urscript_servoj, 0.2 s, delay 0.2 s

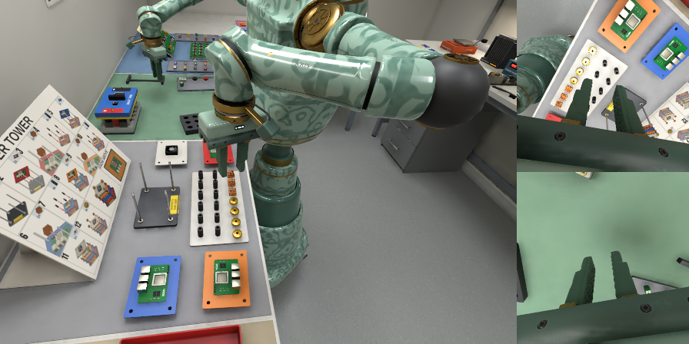R joints 81 72 -99 103 -123 84 -18, 401 -407 982, 0 0 -100, 45 -89 0, 22. L joints 40 95 -36 133 127 -106 -6, 292 391 1125, 0 -1 -100, 98 19 0, 28. Torso joints 440. Base. Camera 407 806 1488, -29 -70 -65, -95 31 9
servoj([1.4138, 1.2586, -1.7331, 1.8037, -2.1490, 1.4682, -0.3124]) # right
rq_move(204) # right
servoj([0.6944, 1.6607, -0.6319, 2.3172, 2.2217, -1.8477, -0.1006]) # left
rq_move(191) # left
set_torso([0.440])
set_base([0.000, 0.000, 0.0000])

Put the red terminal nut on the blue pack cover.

servoj([1.3440, 1.5301, -1.7819, 1.9088, -2.1300, 1.3201, -0.7648]) # right
servoj([0.6944, 1.6609, -0.6318, 2.3183, 2.2212, -1.8482, -0.0994]) # left
set_base([0.000, 0.000, -0.0003])
